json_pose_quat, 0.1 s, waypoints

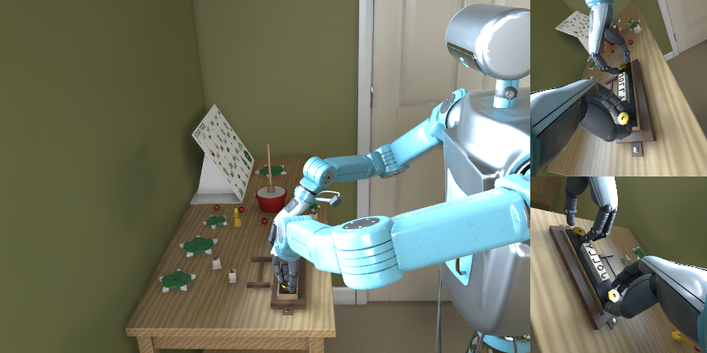R 509 -192 53, 0 -1 -100, 89 45 0, 29, tips 15 25 125, 24 69 125, 6 69 126. L 508 -30 53, 0 1 -100, -44 90 1, 28, tips 16 -26 124, 24 -69 126, 6 -69 125. Base. Camera 434 915 729, 11 -92 -38, -99 -9 -7
{"right": {"position": [0.509, -0.192, 0.053], "rotation": [0.002, 0.524, 0.852, -0.002], "gripper": 0.029, "thumb": [0.015, 0.025, 0.125], "index": [0.024, 0.069, 0.125], "middle": [0.006, 0.069, 0.126]}, "left": {"position": [0.508, -0.030, 0.053], "rotation": [0.001, 0.224, -0.975, -0.003], "gripper": 0.028, "thumb": [0.016, -0.026, 0.124], "index": [0.024, -0.069, 0.126], "middle": [0.006, -0.069, 0.125]}, "base": [0.000, 0.000, 0.000]}

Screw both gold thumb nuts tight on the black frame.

{"right": {"position": [0.509, -0.192, 0.052], "rotation": [-0.002, 0.380, 0.925, 0.000], "index": [0.025, 0.068, 0.125]}, "left": {"position": [0.508, -0.031, 0.053], "rotation": [0.003, 0.382, -0.924, -0.002], "gripper": 0.029, "thumb": [0.016, -0.025, 0.124], "index": [0.024, -0.068, 0.126], "middle": [0.006, -0.068, 0.125]}, "base": [0.000, -0.001, 0.000]}
